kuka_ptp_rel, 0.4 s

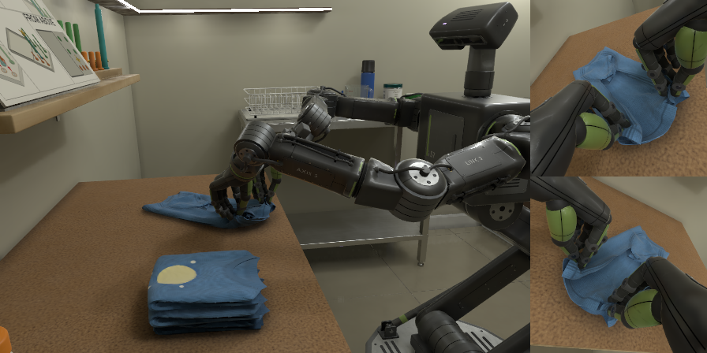R joints 97 11 -92 87 -124 82 -81, 572 37 846, 11 17 -98, 96 -27 6, 0, tips 14 37 125, 21 51 126, 4 53 127, -13 47 121, -27 49 109. L joints 80 22 -54 51 91 -77 -29, 633 107 843, -12 -16 -98, -57 82 -7, 0, tips 10 -48 121, 21 -49 125, 4 -62 123, -13 -51 122, -28 -53 109. Torso joints 231. Base. Camera 687 977 1187, -12 -95 -29, -99 13 -2

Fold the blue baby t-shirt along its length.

L: PTP_REL {A1 -0.09, A2 -0.11, A3 -0.04, A4 -0.01, A5 -0.07, A6 0.13, A7 0.03}
